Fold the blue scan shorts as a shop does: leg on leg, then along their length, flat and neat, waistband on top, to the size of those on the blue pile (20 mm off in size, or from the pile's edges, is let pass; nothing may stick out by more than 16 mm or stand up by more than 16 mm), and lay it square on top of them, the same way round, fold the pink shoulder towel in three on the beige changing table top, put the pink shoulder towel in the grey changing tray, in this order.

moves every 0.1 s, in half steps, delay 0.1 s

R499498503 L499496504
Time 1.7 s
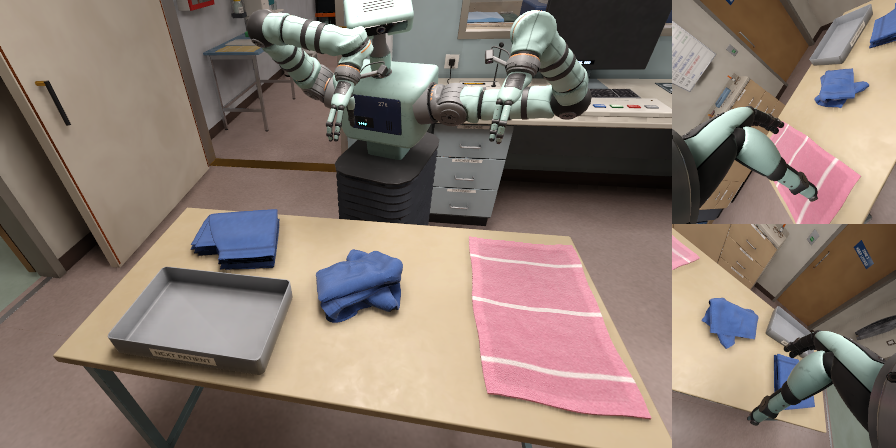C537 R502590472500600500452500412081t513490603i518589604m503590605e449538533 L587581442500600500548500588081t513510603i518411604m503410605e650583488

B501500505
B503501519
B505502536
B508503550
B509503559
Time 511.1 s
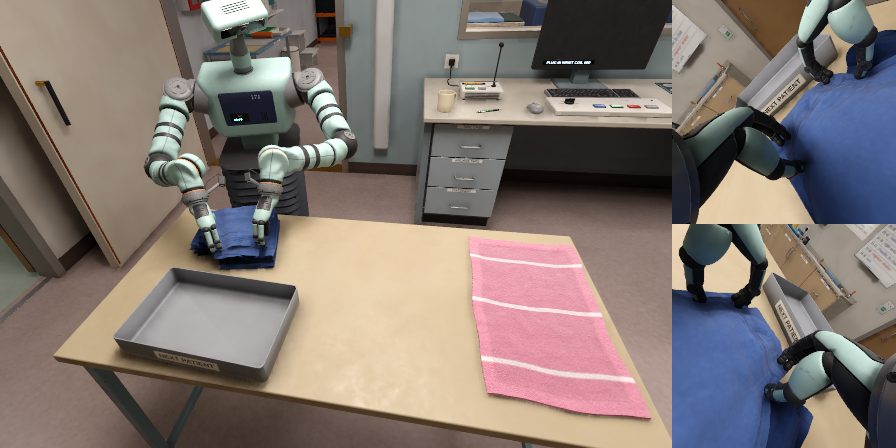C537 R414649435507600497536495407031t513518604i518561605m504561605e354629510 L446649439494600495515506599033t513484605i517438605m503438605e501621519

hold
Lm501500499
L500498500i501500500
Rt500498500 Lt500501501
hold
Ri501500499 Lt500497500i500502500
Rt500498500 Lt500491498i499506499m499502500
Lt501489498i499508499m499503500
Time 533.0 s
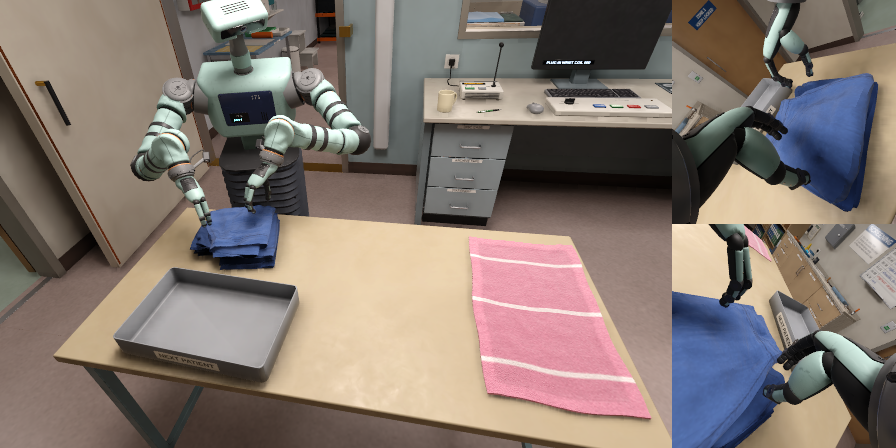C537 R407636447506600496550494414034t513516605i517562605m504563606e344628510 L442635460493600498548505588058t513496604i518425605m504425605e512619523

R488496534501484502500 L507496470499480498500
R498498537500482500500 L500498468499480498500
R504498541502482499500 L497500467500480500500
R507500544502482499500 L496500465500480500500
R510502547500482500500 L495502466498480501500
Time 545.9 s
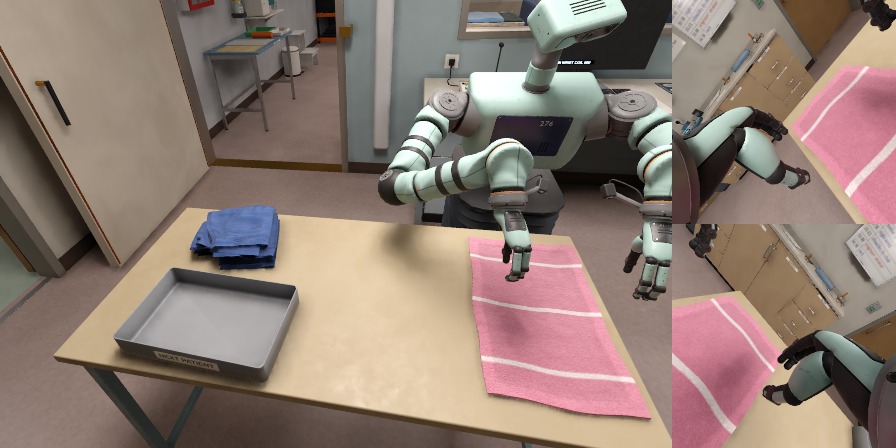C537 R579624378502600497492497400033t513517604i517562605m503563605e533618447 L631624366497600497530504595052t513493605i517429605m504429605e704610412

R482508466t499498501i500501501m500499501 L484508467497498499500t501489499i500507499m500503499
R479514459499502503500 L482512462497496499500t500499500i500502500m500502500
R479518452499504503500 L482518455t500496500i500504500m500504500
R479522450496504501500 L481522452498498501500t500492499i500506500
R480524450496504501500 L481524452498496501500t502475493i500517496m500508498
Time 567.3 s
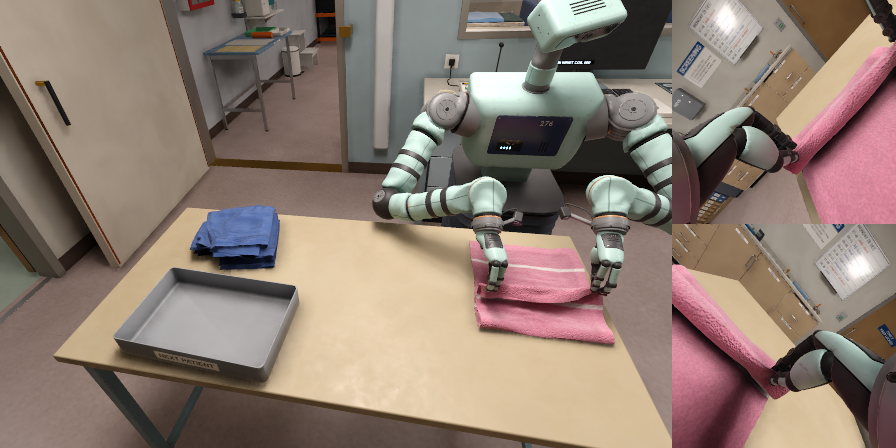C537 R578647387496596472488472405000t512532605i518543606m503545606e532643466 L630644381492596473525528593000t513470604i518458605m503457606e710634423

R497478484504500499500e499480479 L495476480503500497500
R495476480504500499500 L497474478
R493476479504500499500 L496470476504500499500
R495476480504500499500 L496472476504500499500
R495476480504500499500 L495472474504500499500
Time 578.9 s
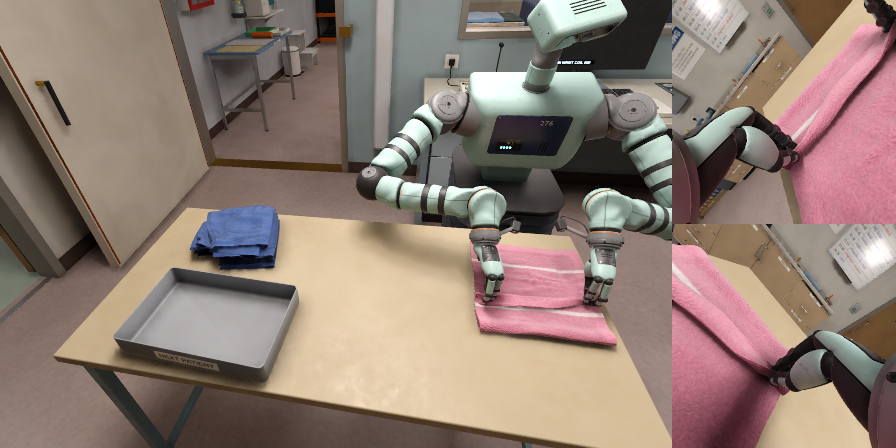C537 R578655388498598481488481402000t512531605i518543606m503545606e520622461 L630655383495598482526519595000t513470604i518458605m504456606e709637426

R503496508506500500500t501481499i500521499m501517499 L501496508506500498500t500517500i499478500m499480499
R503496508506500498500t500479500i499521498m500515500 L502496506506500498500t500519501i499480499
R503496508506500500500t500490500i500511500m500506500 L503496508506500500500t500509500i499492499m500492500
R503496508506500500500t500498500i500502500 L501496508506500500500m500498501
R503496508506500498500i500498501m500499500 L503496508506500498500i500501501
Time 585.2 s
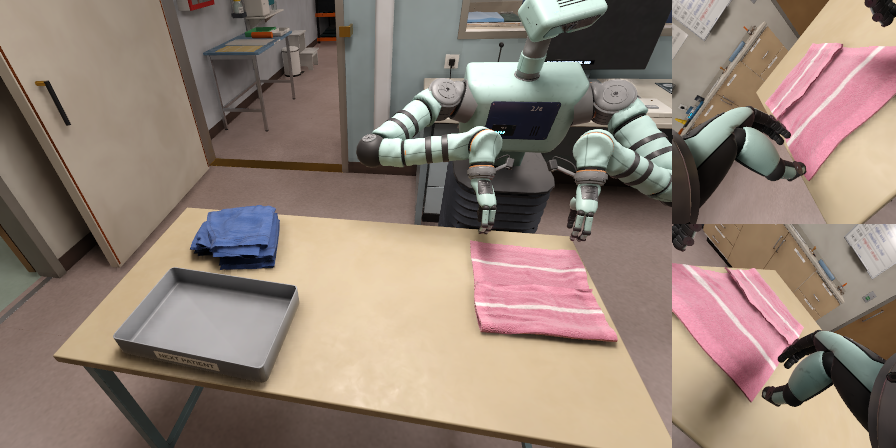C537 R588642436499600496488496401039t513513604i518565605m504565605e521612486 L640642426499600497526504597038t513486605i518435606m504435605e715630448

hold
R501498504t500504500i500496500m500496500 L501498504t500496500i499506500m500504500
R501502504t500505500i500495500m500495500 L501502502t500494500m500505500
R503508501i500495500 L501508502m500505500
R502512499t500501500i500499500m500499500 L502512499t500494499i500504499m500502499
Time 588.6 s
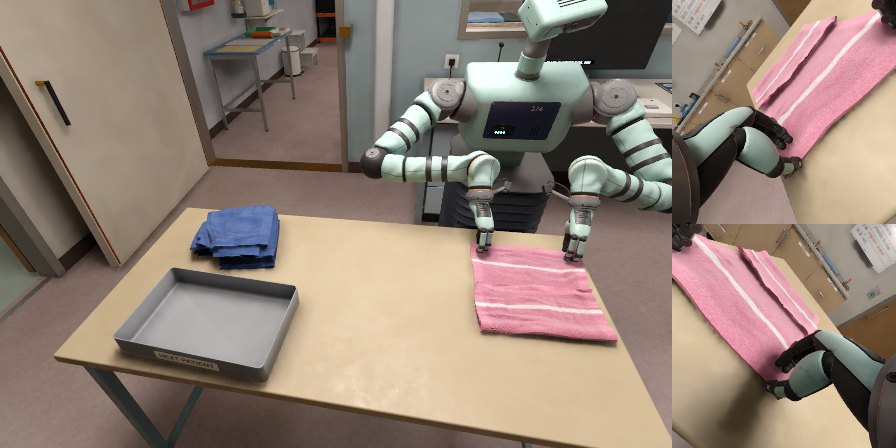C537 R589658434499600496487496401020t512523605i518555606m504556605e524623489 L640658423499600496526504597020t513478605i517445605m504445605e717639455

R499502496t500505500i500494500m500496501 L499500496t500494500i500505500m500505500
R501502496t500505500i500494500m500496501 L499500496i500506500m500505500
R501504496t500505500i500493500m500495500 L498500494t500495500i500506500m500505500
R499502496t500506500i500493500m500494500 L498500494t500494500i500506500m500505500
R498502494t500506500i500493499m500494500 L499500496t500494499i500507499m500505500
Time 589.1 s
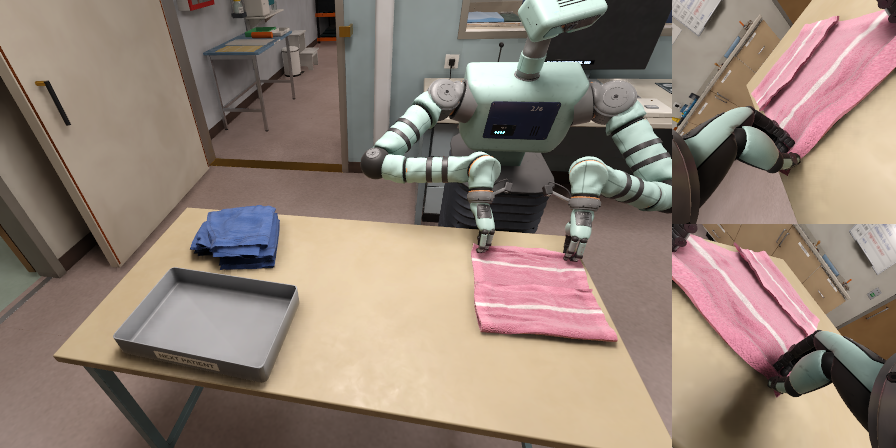C537 R589658432499600496487496401008t513528605i518548606m504550606e524623488 L640658421499600497526504597008t513473605i517452606m504452605e717639454

R498502494t500506500i500492498m500494500 L499500496t500493500i500507499m500505500
R499504498t500502499m500494499 Lt500498499i500508498m500505500
Ri500497499m500493499 Li500503499m500506499
Rm500493499 L502502499t500487496i499508497m500504498
Rt501522493i498487495m500494497 Lt503469488i498518492m500508495
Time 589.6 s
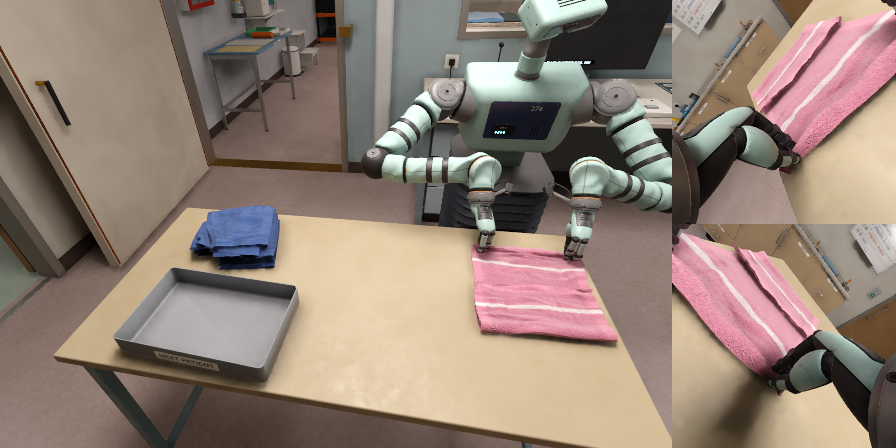C537 R589658431499600496487496401003t513528606i518543606m503544606e525623488 L639658420499600497526504597003t513473606i518456606m504458606e716638454

Rt504538482i497478488m501490493 L501502502t506456475i497526484m501512491
Rt507548470i496471481m501487490 Lt507453469i497529481m502514490
Ri497470481 Lm502514491
hold
Rm501486491 Lt507455470
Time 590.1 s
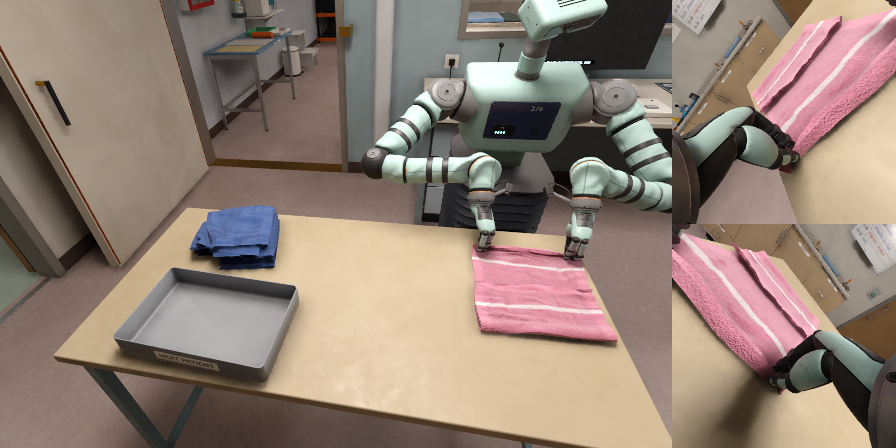C537 R589658431499600496487496401000t513530605i518542605m503542605e525623488 L639658420499600497526504597000t513470605i518456606m503458605e716638454

R500502500m501485491
R499502498 L500500500
R499500496 L499498498
R497494492 L499494492
R495488487i496470480 L498488488
R494482483 L497482484m501515490
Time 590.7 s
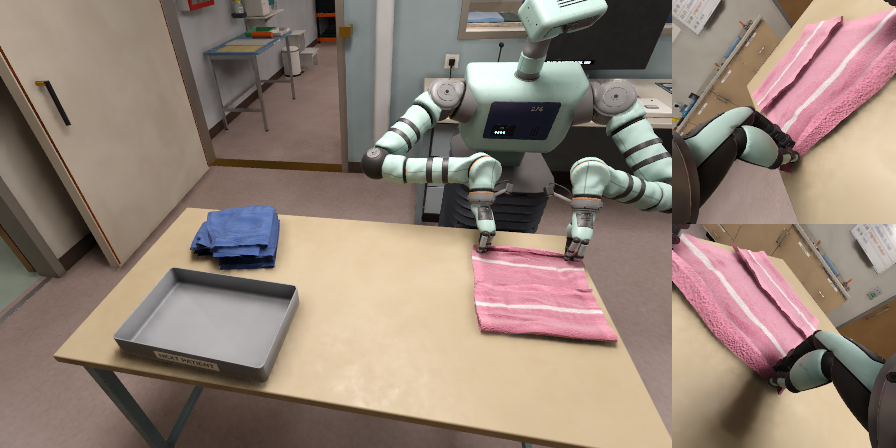C537 R589658430499600496487496401000t513531605i518542605m503542605e525622488 L639657419499600497526503597000t513469605i518456606m504458605e716638453

R495476479 L495476480
R495470474 L495472479
R495468472 L495470474
R492466471500498500500 L495466472499500498500
R493466473502498499500 L495466472
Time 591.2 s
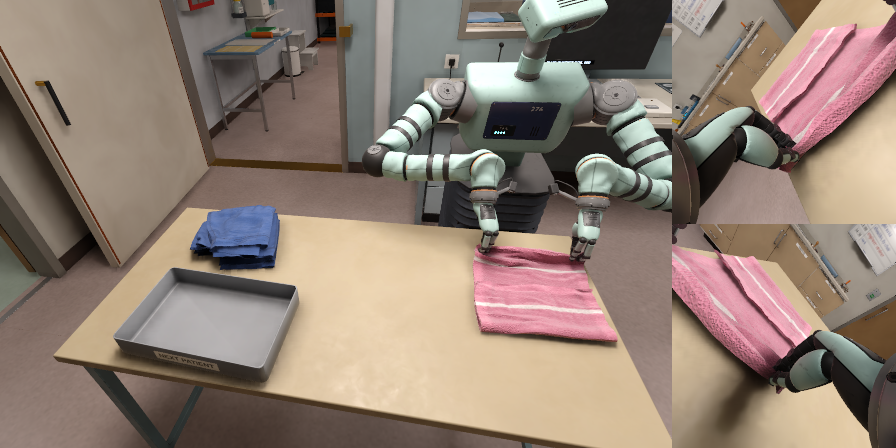C537 R587651423499600496487496401000t513531605i518542605m503542605e525618485 L638651413499600497526503597000t513469605i518456606m504458605e714634450

R492466471 L492466471502500499500
R492466471 L492466471
R492468471502500499500 L494468470
R493470468504500499500 L494470470502500499500
R493472467504500499500 L493472468504500499500
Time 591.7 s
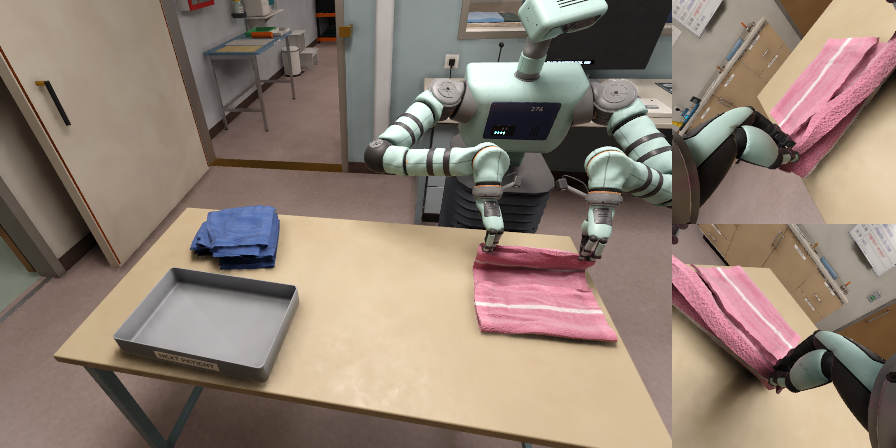C537 R585643415500600498488499401000t513531605i518542605m503541605e527613481 L636643404500600498526502597000t513469605i518456606m504458605e709627445

R492474465504500501500 L492474465506500498500
R489482463506502500500 L489482463506500500500
R489492463506502500500 L491492463506500500500
R491504463506500500500 L492504465506500498500
R489516463506500500500 L492514465506500498500
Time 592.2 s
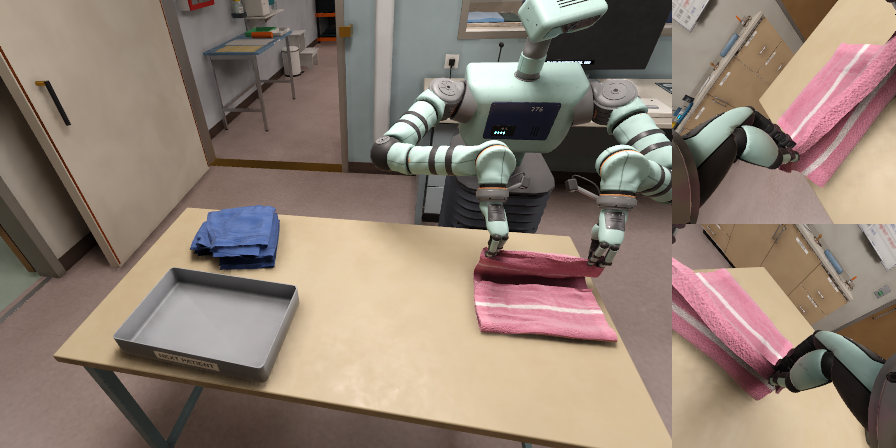C537 R582638404501600505488505401000t513531605i518542605m503541605e531609476 L633638394501600504526495596000t513470605i518456606m504458605e703621441

R490522465506500498500 L493520467506500498500
R491524469504500499500 L493522468504500499500
R494526470503500501500 L494526470502500499500
R495528472503500501500 L495530474502500499500
R493526475502500499500 L496528476504500499500
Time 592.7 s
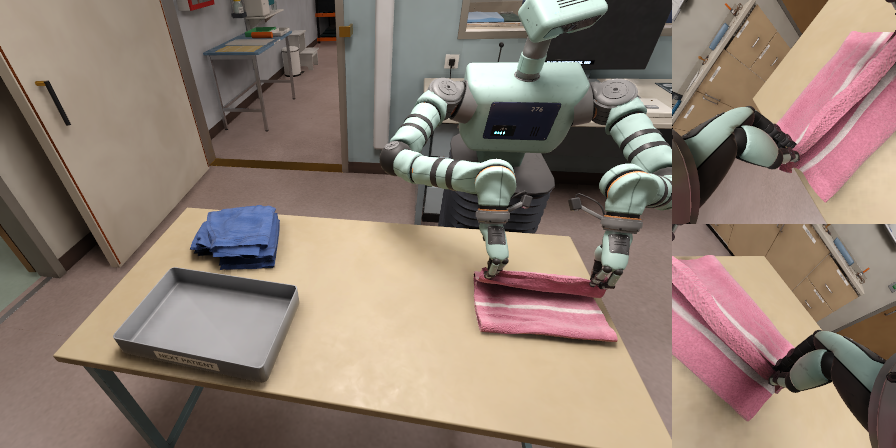C537 R580645394501599511488511401000t513531605i518542605m503541605e537611472 L631645384503599510526490596000t513470605i518456606m504458605e696621440

R495524479502500499500 L496524476
R495520480502500499500 L497520480502500499500
R497516484502500499500 L497516486
R499508490 L499510490
R501504496 L501504496500500500500
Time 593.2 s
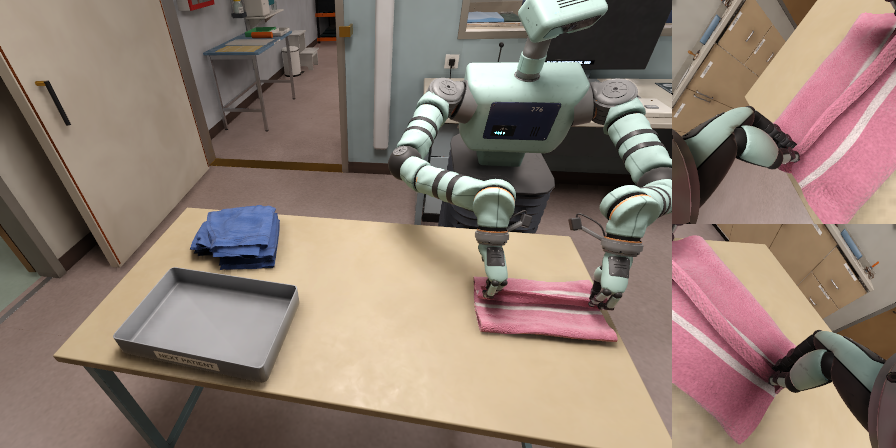C537 R578652388502599514488514402000t513531605i518542605m503541605e543613469 L630652378504599513526486596000t513470605i518456606m504459605e691620440

L500500500
hold
hold
R500496500 L502498499
L501498497
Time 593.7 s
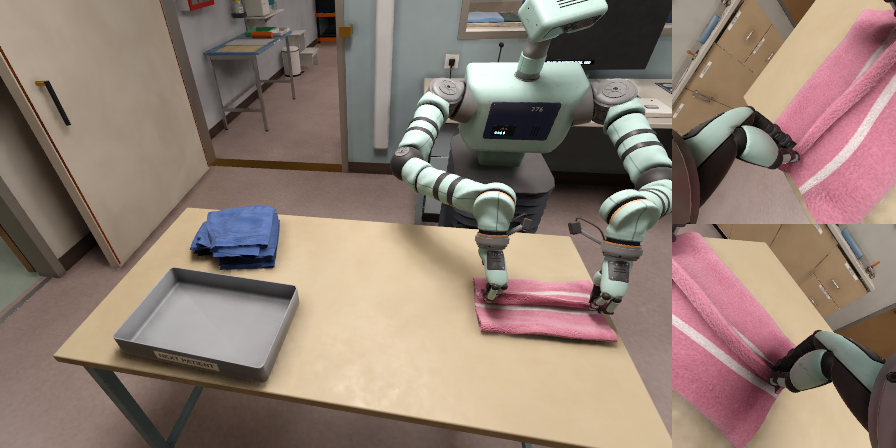C537 R578653387502599513488514402000t513531605i518542605m503541605e543613469 L629653376504599513526486596000t513470605i518456606m504459605e691620440

R499496498498500501500 L499496492498500501500
R497496497496500501500 L498496488496500501500
R497496497 L497496486496500501500
R499496498498500501500 L496496489496500501500
R499496498496500501500 L497496492
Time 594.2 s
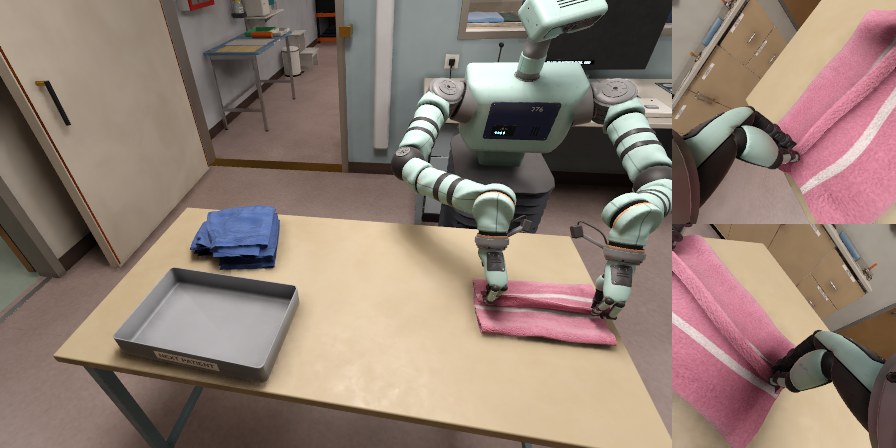C537 R578653385502599512488512401000t513531605i518542605m503541605e544613469 L629653373503599511526488596000t513470605i518456606m504458605e689619440

L501496496
L501496497498500501500
hold
hold
L501498504
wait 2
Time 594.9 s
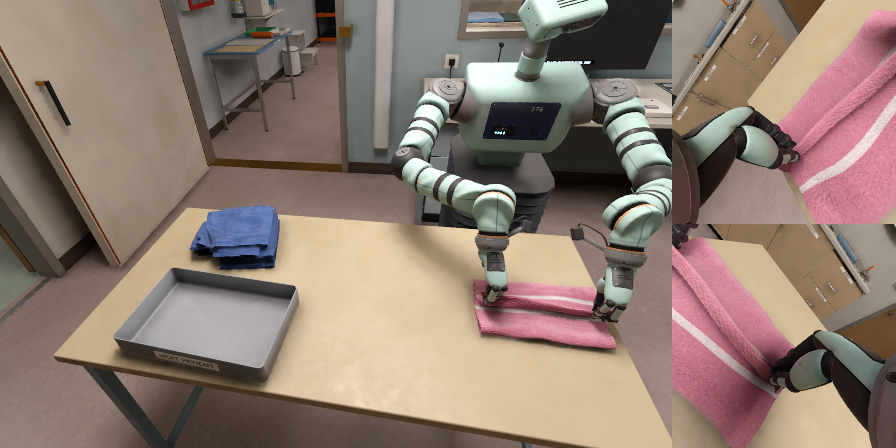C537 R578653385501599510488510401000t513531605i518542605m503541605e544613469 L628653371503599510526490596000t513470605i518456606m504458605e688618439

hold
L503496503
hold
L501498504
L501498504
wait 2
R500496500498500501500t505540475i496474484m501489493 L502496499498500501500t505459475i497527484m501511492
R499496496496500501500t502520490i499492495m500502498 L501496497496500501500t502479490i499509495m500498498
R499496496496500501500t500493499i500514500m500514500 L501494497494500502500t500506498i500486500m500483500
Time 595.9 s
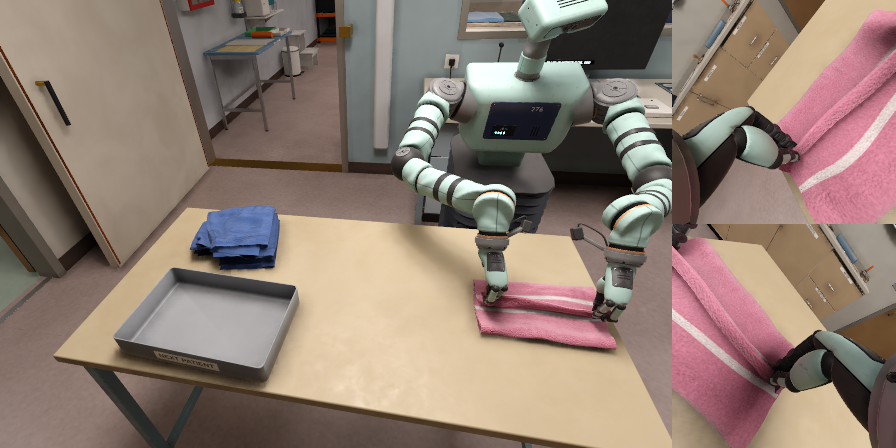C537 R578653384501600510488510401000t513531605i518542605m503541605e544613469 L628653371502600509526490596000t513470605i518456606m503458605e688619440

R499494496494500500500t499483500i500521500m500518500 L501494496494500500500t500516499i500480499m500480500
R501494496494500500500t500480500i499522499m500520501 L499496496496498499500t500520500i500479499m500480500
R501494497494500500500t500485500i499514499 L497494499496500501500t499515501i500487499m500489500
R499494496494500502500t500495499i499505499m500506500 L499494498494500502500t500506500i500496500m500497500
R499494496496500501500i500499500 L501494496494500502500t500501500i500501500
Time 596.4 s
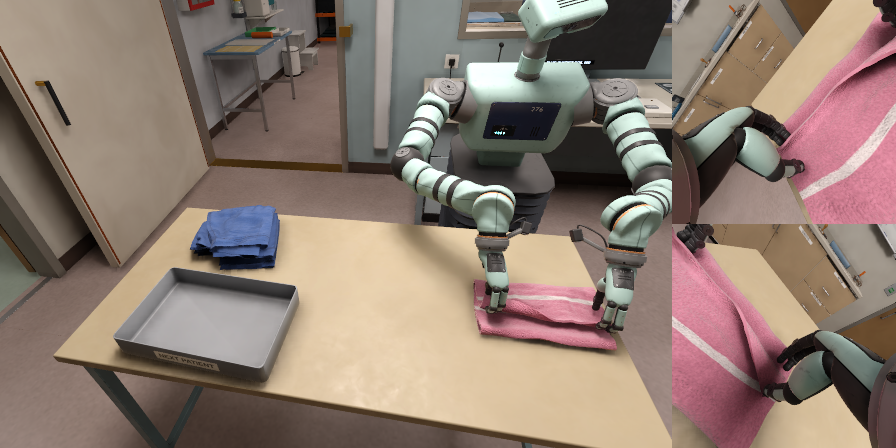C537 R577652382501600505488505401037t513515605i518565605m503563605e543614469 L628652370502600505526495596038t513485604i518435605m503435605e688619440

R501494496496500499500t500501500 L501496496494500502500t500499500
R501494496494500500500 L501496496494500502500
R499496498494500502500 L499494498494500502500
R499496498494500502500 L499494498
R499494496494500500500 L499494496496500501500
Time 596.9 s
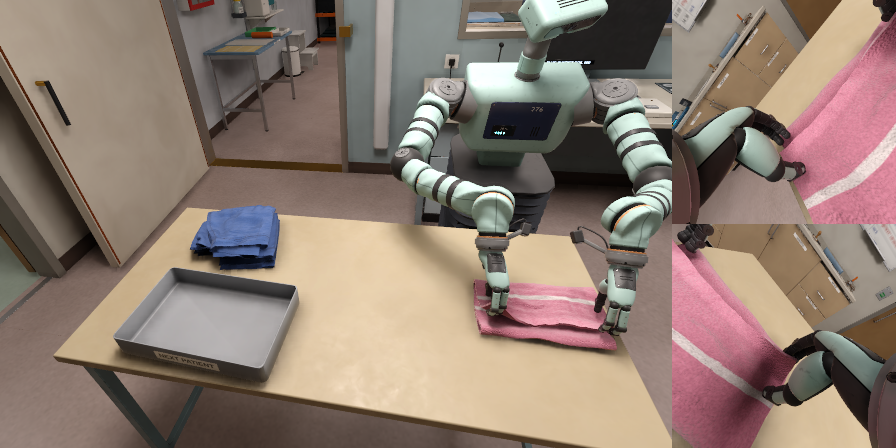C537 R577652380500600500488500401037t513514604i518564605m503564605e543614469 L628652367500600500526500597037t513486604i518436605m503436605e689619440

R499494496496500499500 L499496496494500502500
hold
R501496502498500501500
hold
hold
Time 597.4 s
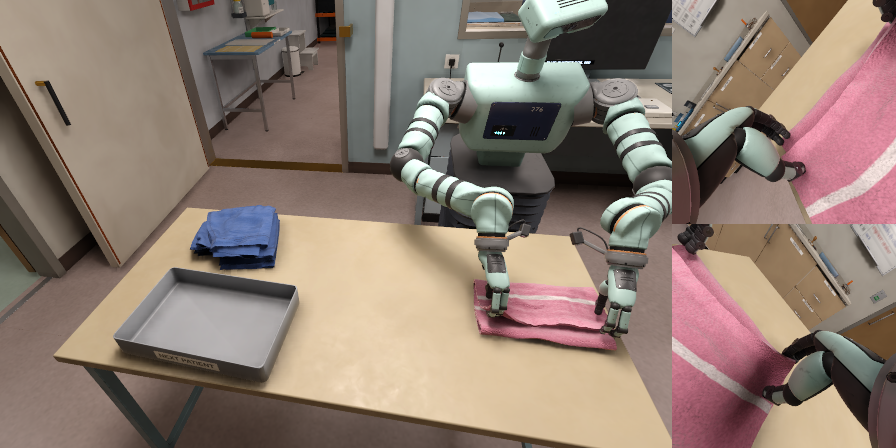C537 R576652379499600497488497401037t513514604i518564605m503564605e543614469 L627652366499600497526503597037t513486604i518436605m503436605e689619440

R500496500 Lt500504500i500496500m500496500
R501496497 L501496502
R501496496 L501496502502500499500m500496500
R499496492 L500496500
R498496488 L498496501504500499500
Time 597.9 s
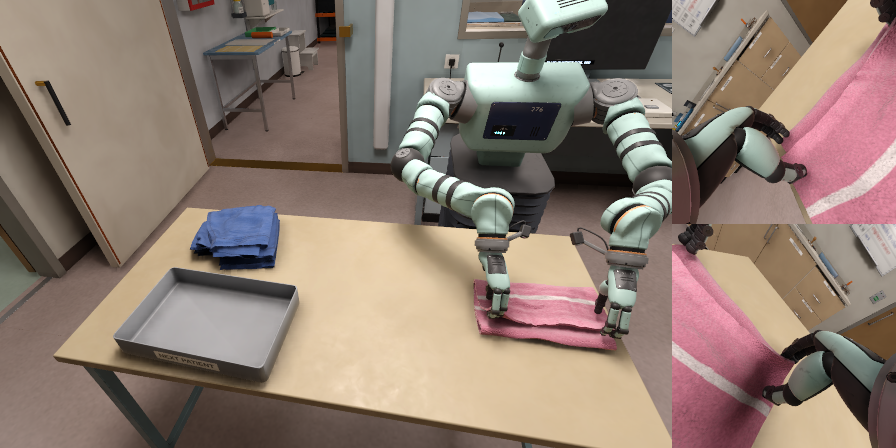C537 R576652378499600497488497401037t513514604i518564605m503564605e544614469 L627652366499600498526502597044t513489604i518432605m503432605e689619440

R497494486 L498496501506500498500
R497494484 L497496499506500498500
R499496484 L497498499506500498500
R499496484 L496498501506500498500
R497496484 L498498501506500498500
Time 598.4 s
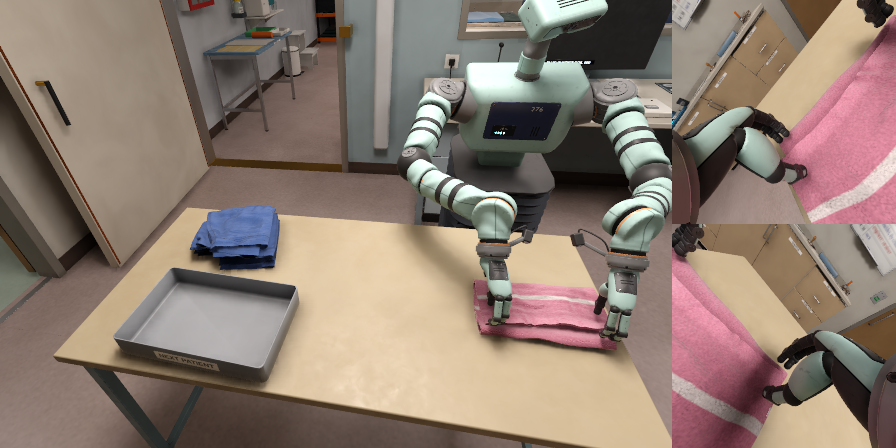C537 R576651373499600497488497401037t513514604i518564605m503564605e548613466 L626652365501600503526497597045t513489604i518432605m503431605e685616439

R497498486 L500500500506500498500
R498498488 L498502501506500498500
R499502490 L497504503506500500500
R498508494 L499508503
R499510496 L501508502504500499500
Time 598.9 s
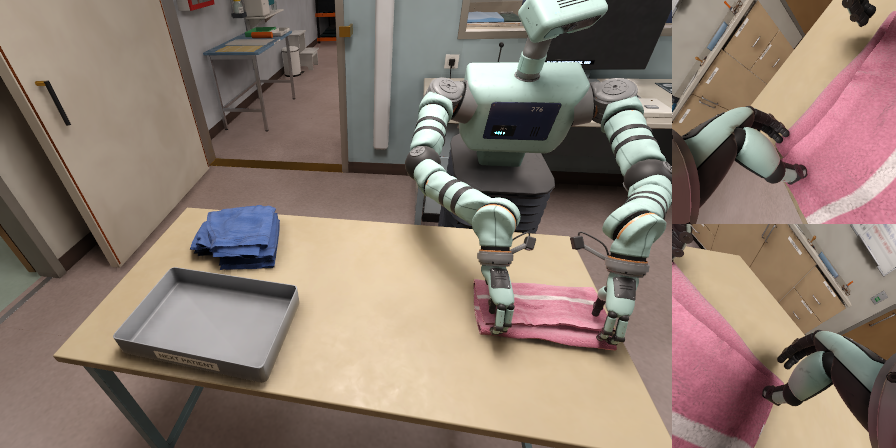C537 R575652369499600497488497401037t513514604i518564605m503564605e553611464 L625653365502600509526491596045t513489604i518432605m503431605e680614439

R499508498 L501506504
R500504500 L501502504502500499500
R501500502 L501500504
hold
hold
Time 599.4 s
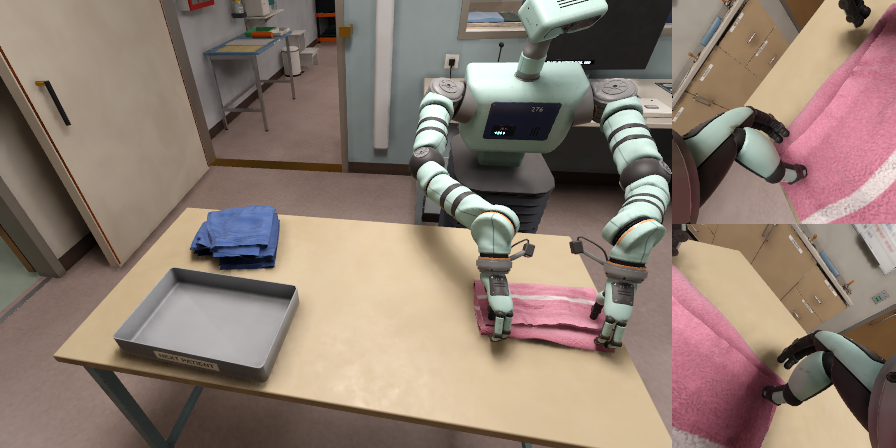C537 R574655367499600497488497401037t513514604i518564605m503564605e555611463 L625656365503599511526488596045t513489604i518432605m503431605e678613439

hold
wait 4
R502498506 L501496502502500499500t500494500i500506500m500505500
R502500506 L500496500i500510500m500511500
R499500504 L499498498502500499500i500507500
R499500504 L499498498502500499500t500496500i500504500m500505500
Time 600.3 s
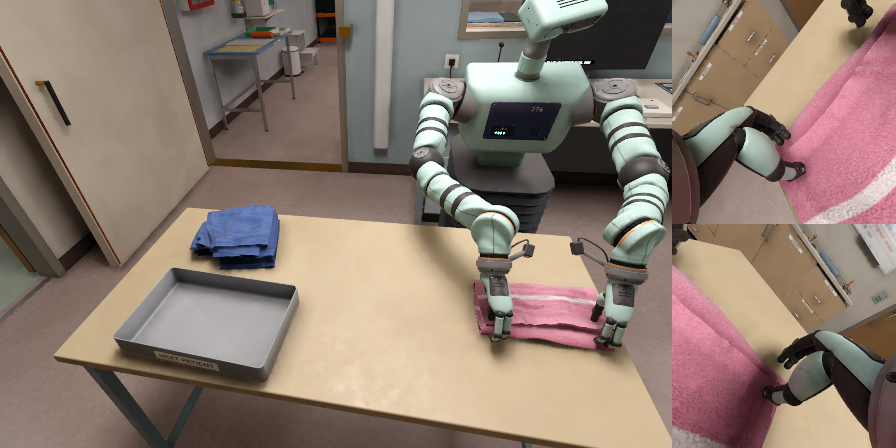C537 R574655367499600497488497401037t513514604i518564605m503564605e555612463 L625656364504599512526487596034t513485604i518439605m503438605e677612439

R501500504 L500496500502500499500t500496500i500503500m500503500
R501502504 L502496499502500499500t500496500m500501500
R501502504499502498500 L500496500502500499500t500499500i500499500m500499500
L500498500502500499500t501484497i499509498m500505499
R501500504 L503496501502500499500t503471490i499519494m501511497
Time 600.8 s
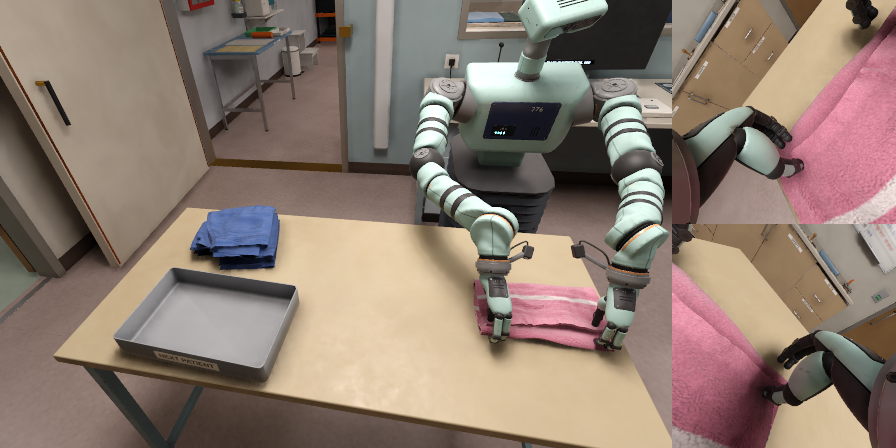C537 R574656367500600497487497401037t513514604i518564605m503564605e555612463 L624656362504599515526485595027t513481604i518442605m503442605e671608440

L502496506t503468486i499522492m501513496
Lt502482492i500513495m500509497
Lt500497500i500504499m500503500
Lt500504503i500502501m500499502
Lt500505503i500501501m500498502
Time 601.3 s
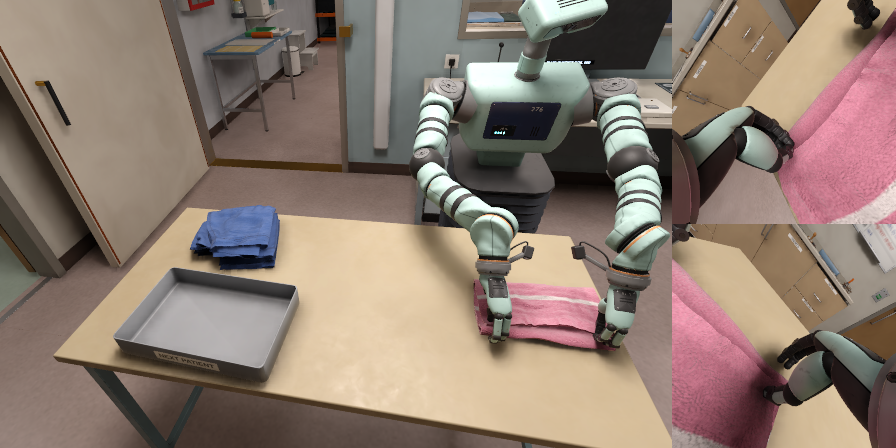C537 R574656367500600497487497401037t512514604i518564605m503564605e555612463 L624656362504599515526484595000t513461600i518454603m504454602e668606440

Lt500505503i500500501
Lt500504502m500500501
Lt500504502i500499501
Rt500500501 Lt500503501
Lt500503501
Rt501499500i500501500m500501500 Lm500500501
R499496504t501498500i500502500m500502500 L505494507t500504501i500498501m500498501
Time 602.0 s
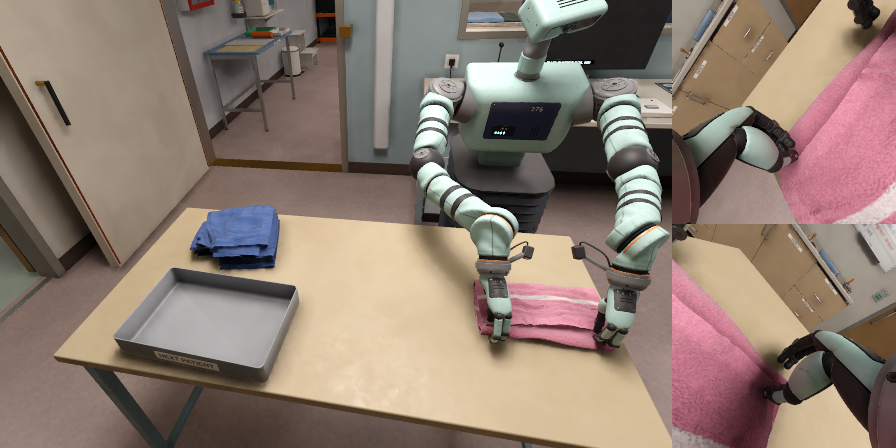C537 R574656367500600497487497401037t512515605i518564605m503564605e555612463 L624656362504599515526484595003t513469604i518453605m504453604e668606440

R499492504 L505490507498500501500t500510501i500491501m499491501
R501482504t500497500 L503480509496500501500t500516501i500484501m500484501
R502472506499498503500 L503472509494500502500t500515500i500484500m500484500
R503462508t500498500 L506464511494500502500
R503454508t499500500 L506456513492500503500
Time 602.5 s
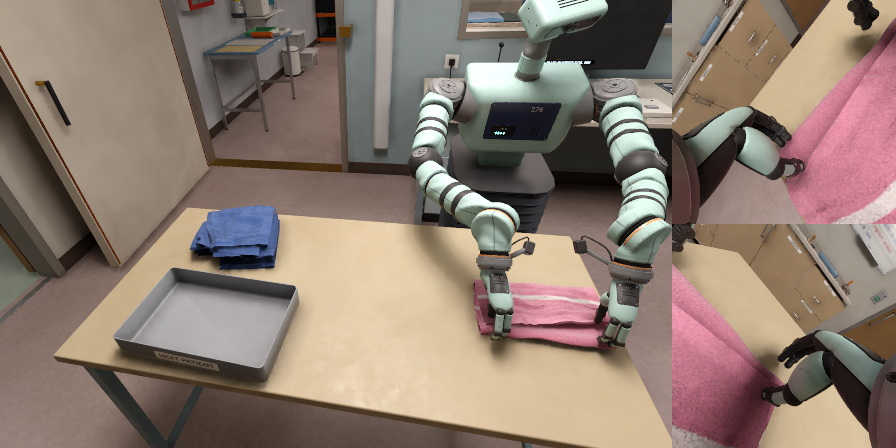C537 R574653367499600496488496401041t513512605i518566605m503566605e554611464 L624652362504599512526487596034t513484605i518437606m504437606e673608439

R503448516t500501500 L508450518492500503500m500498500
R505444526502500499500 L510446524494500502500
R508446535 L512446530494500502500
R509450544502500499500e472484510 L514450533494500502500
R508456546e470484510 L513456538494500502500
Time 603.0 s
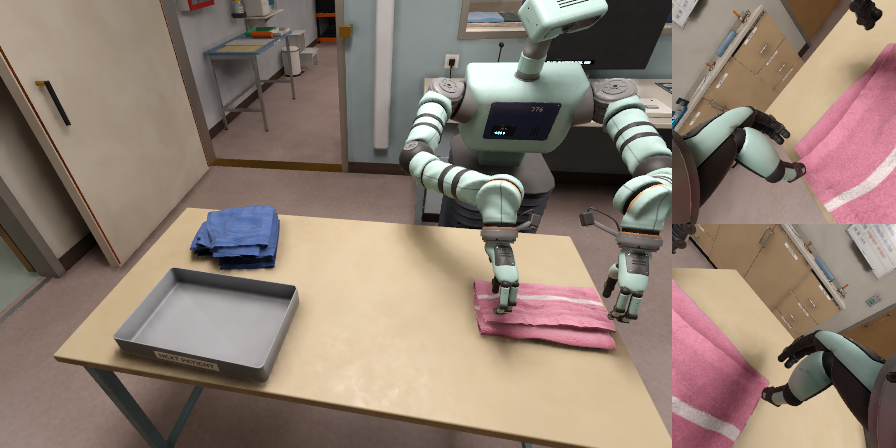C537 R575639373499600497488497401041t513513605i518566605m503566605e548608465 L627639367502600505526495596040t513487604i518434605m504434605e684611438

R508462548504500499500 L513462538496500501500e533502497
R510470547 L511470538498500501500
R509474545 L509474539498500501500
R509478544 L508478535498500501500
R509484537503500501500 L509484531498500501500
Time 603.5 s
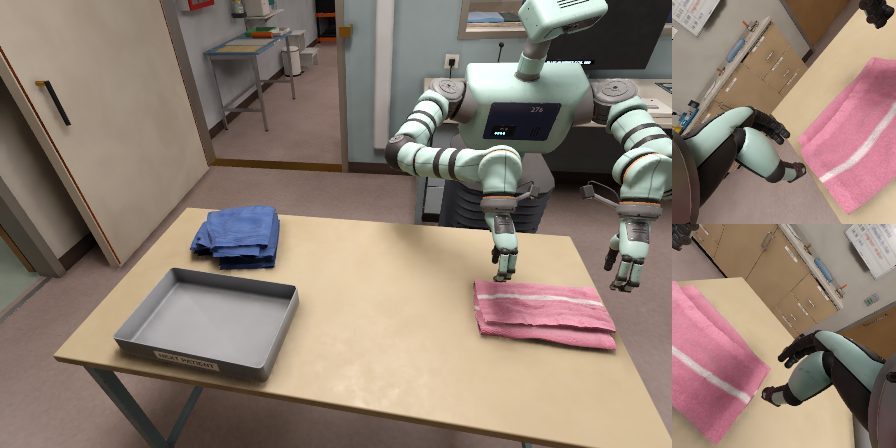C537 R578631386500600498488498401041t513513605i518566605m503566605e539605469 L630630377500600501526499597040t513487604i518434605m504434605e693613437

R505490528 L504490524
R504494518502500499500 L503494516
R501496510 L503496508500500500500
R502496506 L501496504
hold
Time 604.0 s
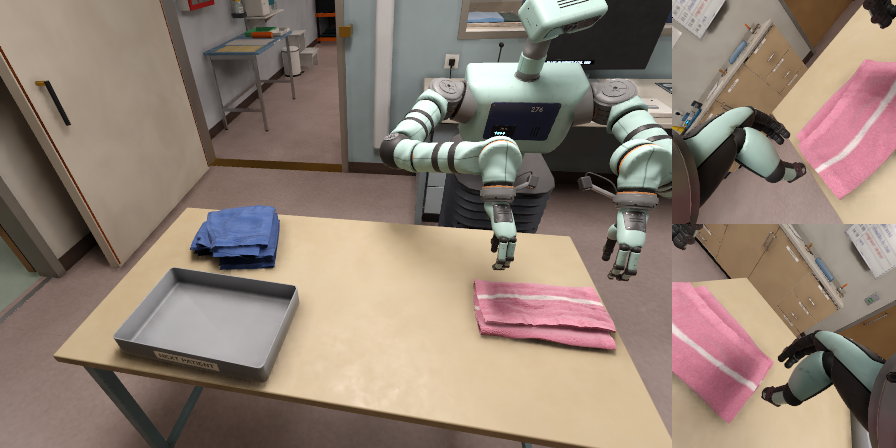C537 R579629391500600499488499401041t513513605i518566605m503566605e536605471 L631629381500600500526500597040t513487604i518434605m504434605e696614438

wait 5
R500496500
hold
hold
R501498504 Li500501500m500501500
R502500506t500503499i500499500m500499500 L500500506
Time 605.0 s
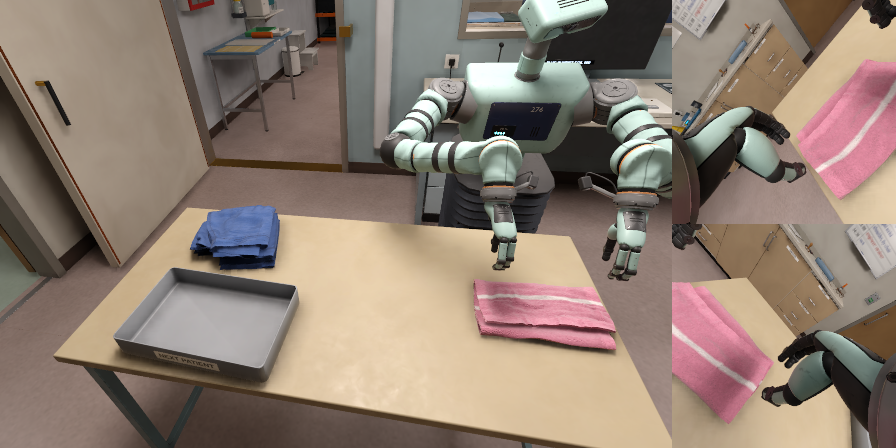C537 R579629391500600499488499401041t513513605i518566605m503566605e536604471 L631629381500600500526500597040t513487604i518434605m504434605e696614438

R503502508t501508499i499495500m500498500 L499502509498500501500
R506508513498498501500t500502500i500499500m500499500 L498508513496502501500
R508514516496498499500t500498500 L498514518496502501500t500499500
R511520519494498500500 L499520522494502502500
R512526523492498501500 L498526524492502503500
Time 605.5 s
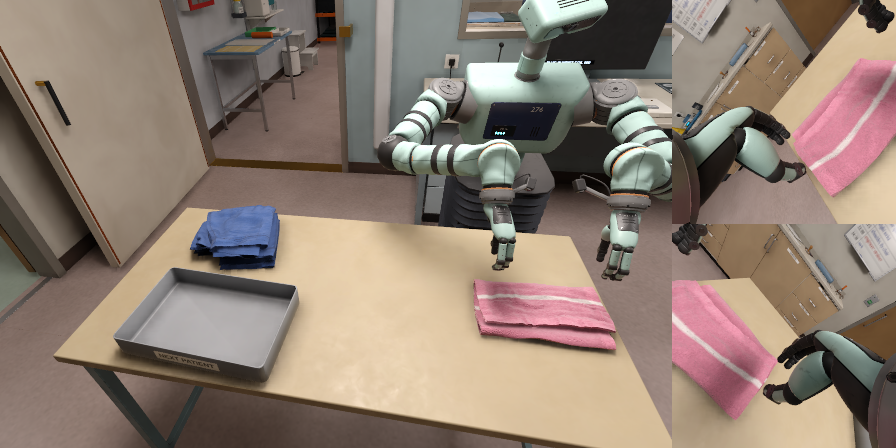C537 R580632393500600497489497401036t513515604i518564605m503565605e535606472 L630632384499600497527503596039t513487604i518435605m504435605e698617439

R512530523492498501500 L497532527492502503500
R510534522492496501500 L496536525491502503500
R508538518492496501500 L496538520491502503500
R508538516492498501500 L498538518492502503500
R506540513494500500500 L498540513494502502500
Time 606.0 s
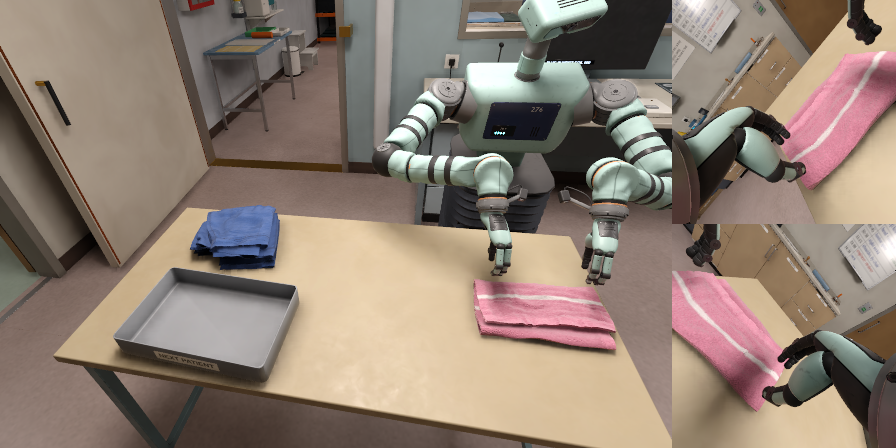C537 R583642398499599489492489401039t513514604i518564605m503565605e532614477 L629642389496599489528512595038t513486604i518435605m504435605e702626443

R504540511494500500500 L498542511496502501500
R503538509 L500540511496500501500
R503536508496500501500 L499534509496500501500
R502530506 L500528506496500501500
R501522504497500499500 L501522504
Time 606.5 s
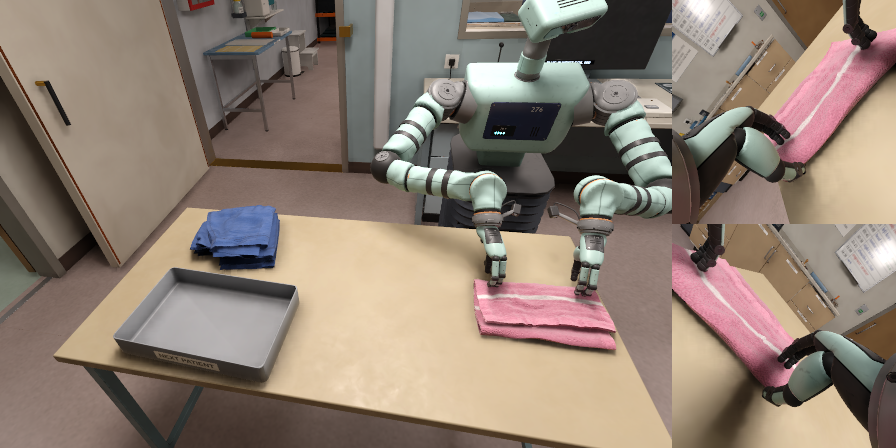C537 R583654400498599484492484402039t513514604i518564605m503565605e531622481 L628653392495599485529516594038t513486604i518435605m504435605e705633447

R501514504497500499500 L501514504
R501508502 L501508502
hold
hold
hold
hold
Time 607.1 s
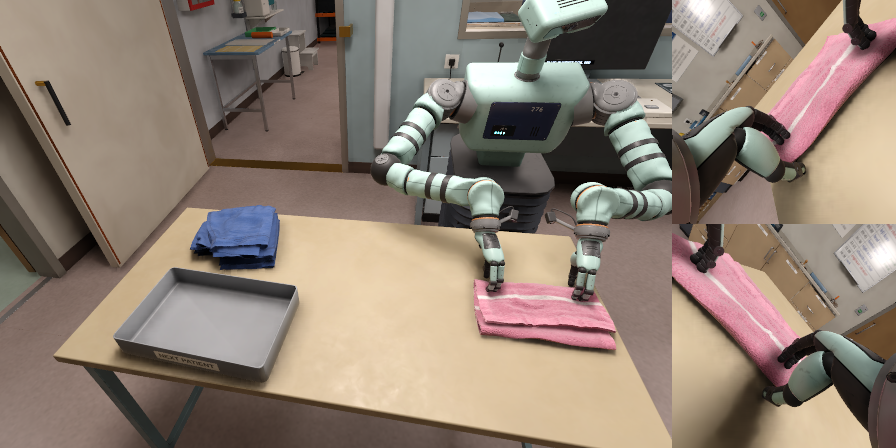C537 R584657400499599483491483402039t513514604i518564605m503565605e531624482 L628657392495599484529517594038t513486604i518435605m504435605e705635448

Ri500501501 Lm500499500
L500498500
Ri499501501
hold
Rm500500501 Li500499500m499500500
hold
R501498502i500500499
R501500502m501500500
R501502502 L503500501
R501502502
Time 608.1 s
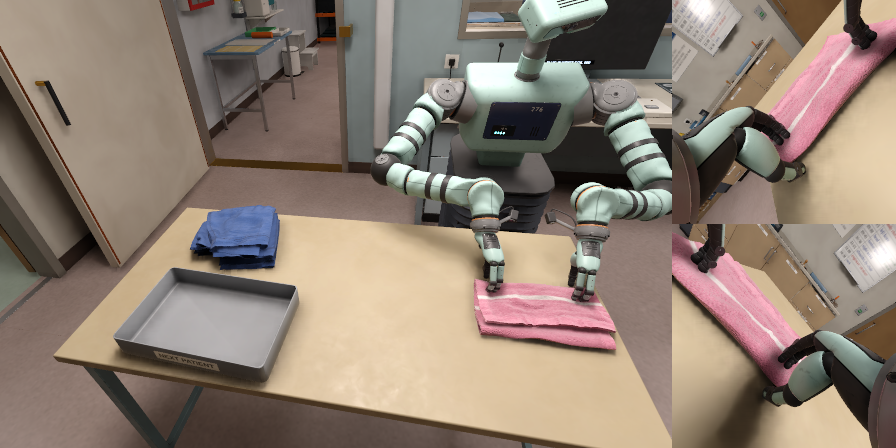C537 R584657400499599483491483402039t513514604i517565605m504565606e531624482 L628657392495599484529517594039t513486604i518435605m503435605e705635448

R503502501i501500500 L501500502m500499500
R502502499
Li501500500m501500500
hold
Rt500500501i500499500m499500500 L500498500
Rt500502500i500497500m499497500 Lt500498500i500503500m500502500
R500500500t500505500i500495500m500495500 L499498498t500495500i500505500m500505500
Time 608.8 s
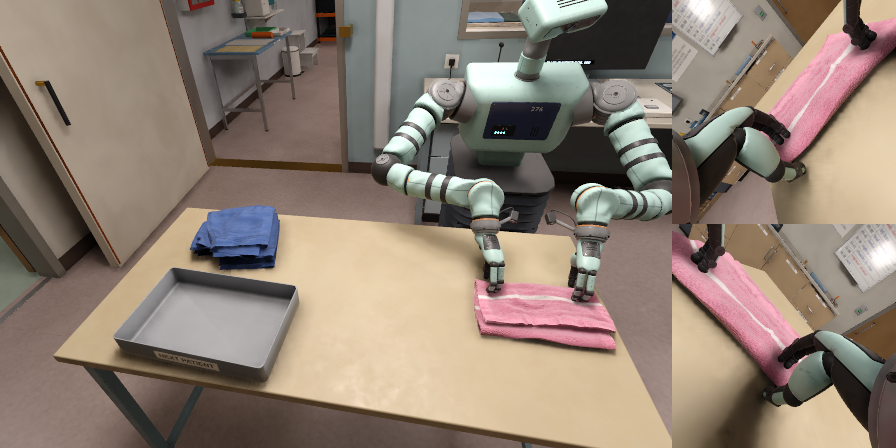C537 R584658400499599483491483402039t513513604i518565605m504565605e532625482 L628657392495599484529517594039t513486604i518435605m504435605e705635448

R499500498t500505500m500495500 L499498496
R501500496t500504500i500495500m500495500 L499496496t500496500i500505500m500505500
R501500496t500504500i500496500m500495500 L499496496t500497500i500505500m500504500
R499498498t500504500i500496500m500495500 L499498496t500497500i500505500m500504500
R499498498i500496500m500495500 L499498496t500497500i500506500m500504500
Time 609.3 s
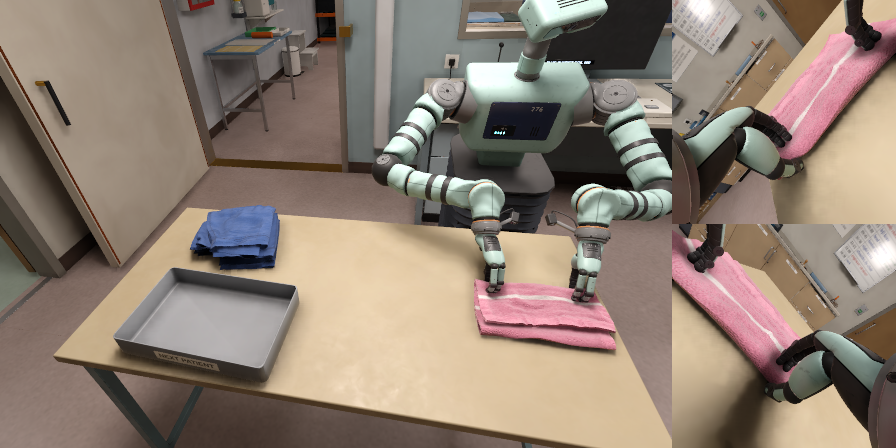C537 R584658399499598483492483402027t513519604i518559605m503559605e532624481 L628657390495599484529517594027t513481604i518441606m504441605e704634448

R501500496t500504500i500496500m500495500 L499498496t500496500i500506500m500504500
R501502496t500504500i500496500m500495500 L499498496i500506499m500504500
R501500496t500505500i500496500m500495500 L499498496t500496500i500507499m500504500
R501500496t500505500i500495500m500495500 L499500496t499496500m500504500
R501502496t500505500i500495500m500495500 L499500496m500504500
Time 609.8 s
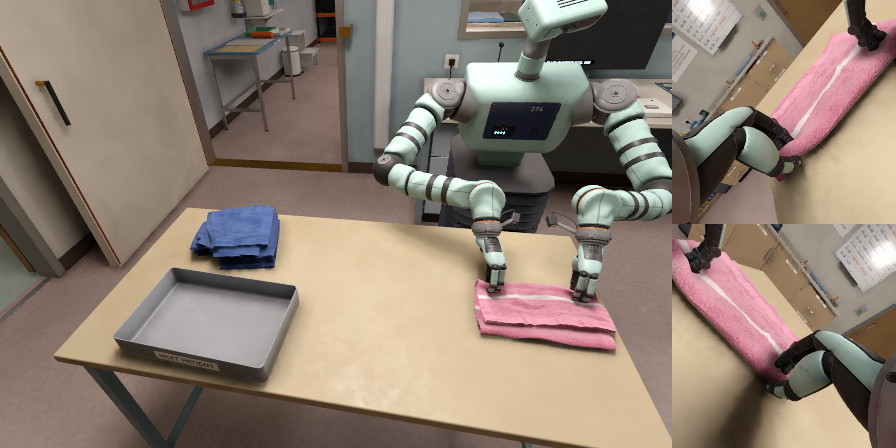C537 R583657397499598483491483402019t513523605i518554605m503553605e533624481 L627657389495599484529517594016t513476604i518448605m504447605e704634447

R499502496t500506500i500495500m500494500 L499498496t500496500i499504500m500504501
R499502496t499506500i500495500m500494500 L499498496t500495500i499504500m500504501
R501502496t499506500i500495500m500495500 L499500496t500495500i500504500m500504500
Rt499507499i500495500m500499500 Lt500495500i500505500m500505500
Rt499506499i500494500 Lt500494500i500505500m500505500
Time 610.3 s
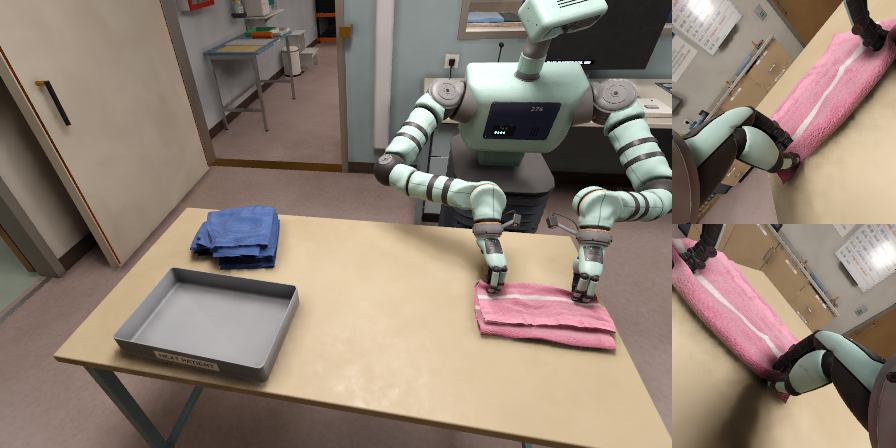C537 R583657396499598483492483402008t513527606i518547606m503547606e533624480 L627657387495599484529517594007t513472605i518453605m504452605e703633447

Rt500503499i500493499 Lt500493500i500505500m500505500
Ri500492498 Lt500491499i500506498m500506499
Rt501512496i499492497m500497499 Lt500494498i500504499m500502499
Rt503529488i498482492m500491496 Lt502477491i498514494m500508496
Rt506542476i496473484m501486493 Lt505462480i497524488m501513493
